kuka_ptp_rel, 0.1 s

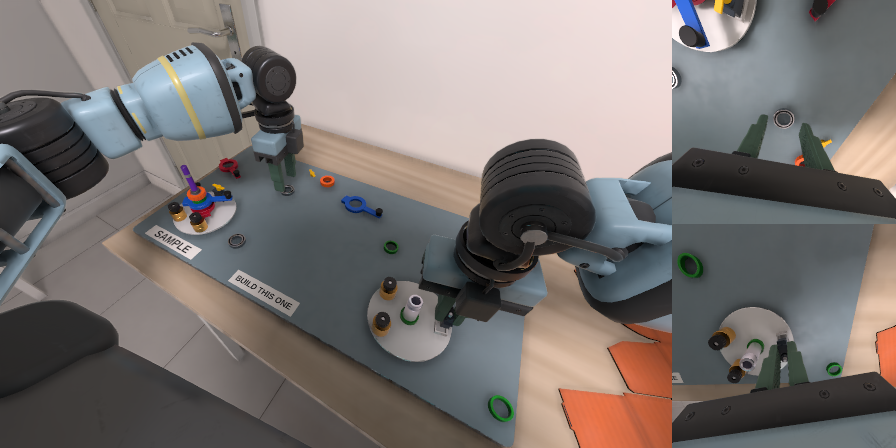R joints 119 23 -81 114 -91 98 85, 426 -52 61, 0 0 -100, 8 -100 0, 11. L joints 121 42 -84 76 87 -94 -54, 617 311 48, 0 1 -100, 100 5 0, 45. Torso joints 313. Base. Head 22 47. Camera 217 30 414, 63 26 -73, 38 -93 0

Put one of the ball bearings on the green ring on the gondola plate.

R: PTP_REL {A1 -0.36, A2 -0.11, A3 -0.30, A4 -0.01, A5 -0.48, A6 -0.26, A7 0.06}
R: GRIP(6.6)
L: PTP_REL {A1 -0.82, A2 0.48, A3 0.09, A4 0.80, A5 -0.55, A6 1.25, A7 0.28}
